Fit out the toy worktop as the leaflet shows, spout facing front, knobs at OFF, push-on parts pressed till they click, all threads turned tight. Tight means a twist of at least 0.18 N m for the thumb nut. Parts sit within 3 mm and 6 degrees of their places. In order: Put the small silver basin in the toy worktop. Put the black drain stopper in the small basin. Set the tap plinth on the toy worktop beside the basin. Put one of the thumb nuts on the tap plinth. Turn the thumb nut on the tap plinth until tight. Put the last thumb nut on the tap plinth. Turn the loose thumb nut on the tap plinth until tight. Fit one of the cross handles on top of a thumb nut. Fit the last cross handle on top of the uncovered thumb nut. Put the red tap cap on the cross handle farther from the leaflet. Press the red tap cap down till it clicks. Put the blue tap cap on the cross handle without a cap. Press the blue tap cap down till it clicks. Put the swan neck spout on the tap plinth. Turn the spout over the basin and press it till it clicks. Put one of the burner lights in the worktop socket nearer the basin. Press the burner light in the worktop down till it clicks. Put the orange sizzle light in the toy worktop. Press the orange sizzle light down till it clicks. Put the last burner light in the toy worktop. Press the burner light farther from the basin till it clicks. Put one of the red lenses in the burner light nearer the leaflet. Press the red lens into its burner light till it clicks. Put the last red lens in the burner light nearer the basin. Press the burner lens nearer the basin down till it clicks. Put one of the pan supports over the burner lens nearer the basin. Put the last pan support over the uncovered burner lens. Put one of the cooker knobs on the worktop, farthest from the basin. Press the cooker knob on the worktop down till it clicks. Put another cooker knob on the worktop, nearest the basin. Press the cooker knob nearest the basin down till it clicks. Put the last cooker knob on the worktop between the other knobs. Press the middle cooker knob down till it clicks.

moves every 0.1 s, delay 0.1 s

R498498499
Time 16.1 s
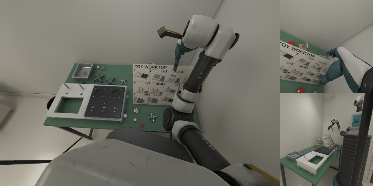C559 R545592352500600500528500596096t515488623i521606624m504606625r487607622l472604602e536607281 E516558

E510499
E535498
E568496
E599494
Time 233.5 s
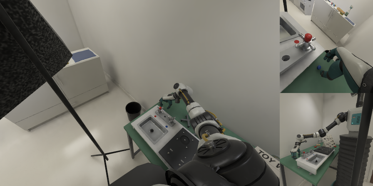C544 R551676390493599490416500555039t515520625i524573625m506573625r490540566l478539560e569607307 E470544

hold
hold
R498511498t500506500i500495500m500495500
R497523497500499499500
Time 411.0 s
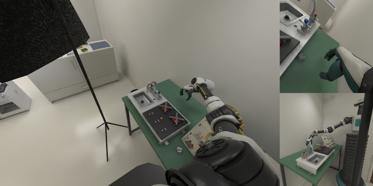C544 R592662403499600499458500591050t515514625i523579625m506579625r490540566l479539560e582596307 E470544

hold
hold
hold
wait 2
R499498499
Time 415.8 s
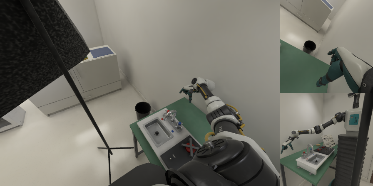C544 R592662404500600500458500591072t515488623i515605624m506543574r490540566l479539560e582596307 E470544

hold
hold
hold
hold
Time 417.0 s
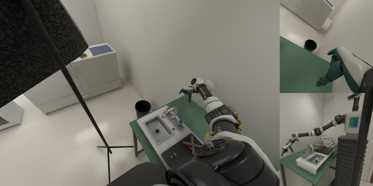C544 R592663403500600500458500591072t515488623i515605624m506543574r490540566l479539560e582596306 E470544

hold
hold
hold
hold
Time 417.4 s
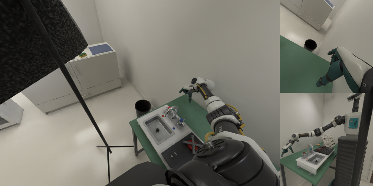C544 R592663403500600500458500591072t515488623i515605624m506543574r490540566l479539560e583596306 E470544

hold
R500498487498497503500t500514502i500486502
R501499473495493505500t500517502i500484502
R503499459492489508500i500485501
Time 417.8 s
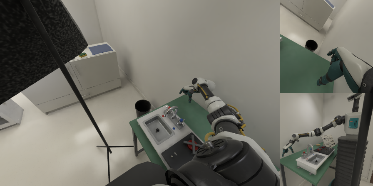C544 R593663399497600497455501589055t515499625i515594626m506543574r490540566l479539560e586594304 E470544

R503500451490487510500t500509500i500490500
R504500447489486511500t500509499i500490499
R503500445488486510500t500510500i500491500
R502500446487486509500t500502500i500498500
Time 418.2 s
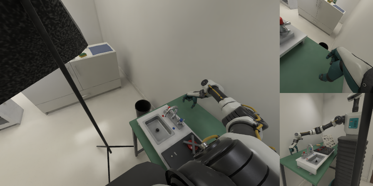C544 R593664380486597482439506579036t515511625i515581625m506543574r490540566l479539560e595588298 E470544

R502501446486486509500t501507500i501493500m500500498r500501498l500500498
R502501446486486509500t500502500i500498500m501500500r500501500l501500500
R502501446486485508500l500500501
R501501446485485507500m500500501r500500501l500500501
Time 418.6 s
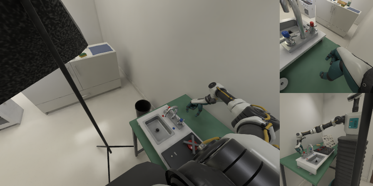C544 R594665359481591462425511565031t515515625i515577625m507543574r490541566l479539559e599585296 E470544

R501502446485486506500i500501500
R500504447485486505500
R501506449485486505500
R500511461488489504500
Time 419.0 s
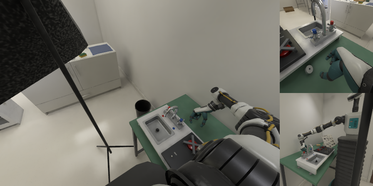C544 R595667339483580442413516547031t515515625i515578626m506543574r490541566l479539560e599587293 E470544

R499514476493494502500
R497510489497497500500
hold
hold
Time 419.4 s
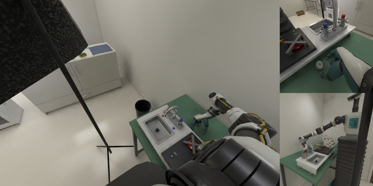C544 R596671332486576436410517540031t515515625i515578626m506543574r490541566l479539560e596592293 E470544

R498498498
hold
R497501495t500503500i500497500
R493507488t501508499i501492499m500500498r500500498l500500498
R491510484t500504500i500497500m500501500r500499500l501500500
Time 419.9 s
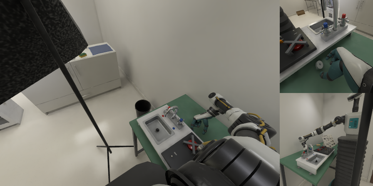C544 R595672332486576436410517540030t515516625i515577626m506543574r490541566l479539560e597592292 E470544

R491510484t500499500i500502500m500500501r500500501
R493507488m500500501l500500501
R494505491
R496503494
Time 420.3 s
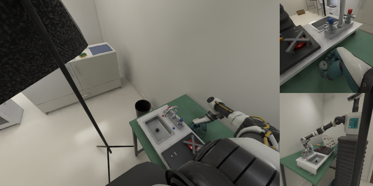C544 R593676327486576436410517540028t515517625i515577625m506544574r490540566l479539560e599592288 E470544

R497502496
hold
hold
hold
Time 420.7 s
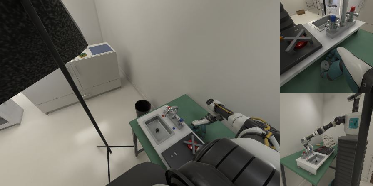C544 R592678325486576436410517540029t515517625i515577625m506544574r490540566l479539560e599592288 E470544

hold
hold
hold
R498497500
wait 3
Rt500507500i499495500
hold
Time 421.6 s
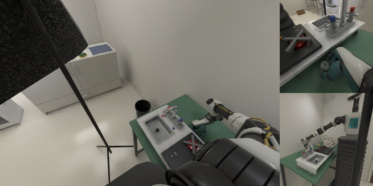C544 R592677326486576436410517540029t515517625i515577625m506544574r490541566l479539560e599592288 E470544

Ri500495500
Rt500505500i500495500
Rt500505500i500495500
Rt500501500i500499500
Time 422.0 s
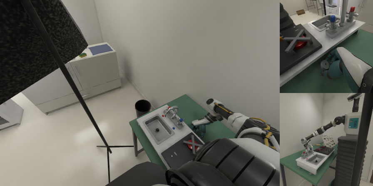C544 R592677326486576436410517540019t515524625i515571626m506543574r490540566l479539560e599592288 E470544

Rt501505499i501495499r500500499
R499498499t501510497i502490497m500500497r500500497l501500497
Rt501513497i502487497
Rt501513497m500500497r500500497
Ri501488498m500500497r500500497l501500497
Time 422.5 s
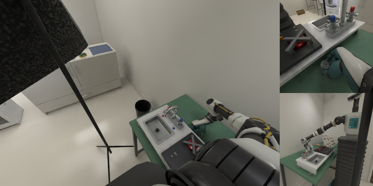C544 R592678326486576436410517540017t515525624i516570625m506544571r490540564l479539557e599592288 E470544

Rm500500497
Rm500500497r500500497
Rm500500497r499500497l500500498
hold
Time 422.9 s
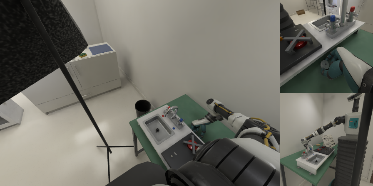C544 R592678326486576436410517540017t515525624i516570625m506544567r490540560l479539554e599592288 E470544

Rm500500497r500501497l500500498
R499497499
R501495500
R504493502m500501498r499501499l500501499
R507490504
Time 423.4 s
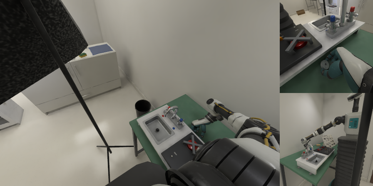C544 R593677326486576436410517540017t515525624i516570625m506544565r491541557l479539552e599592288 E470544

R508485505499500500500
R508479505i501488497r500501499l500501499
R502472511500501500500
R494466521500502500500
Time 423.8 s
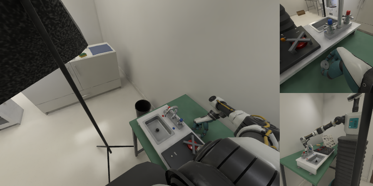C544 R596671328486575436410517540018t515525624i515570625m506545563r490542557l478541551e600588290 E470544

R484463533500503500500
R477465540500503500500
R472467542500504500500
R469469541500505500500
